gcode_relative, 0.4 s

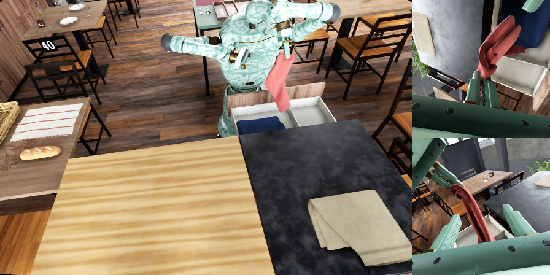R 507 -34 1092, 41 89 -18, 90 -43 -7, 76. L 508 93 1117, 49 12 -86, -87 14 -47, 6. Base. Camera 1580 -350 1780, -68 0 -74, 10 99 -9

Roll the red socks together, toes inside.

T1 G91 G1 X-11.9 Y3.1 Z4.8 A0.1 B-3.3 C3.3 S75.7
T2 G91 G1 X0.0 Y0.0 Z0.0 A0.0 B0.0 C0.0 S4.4
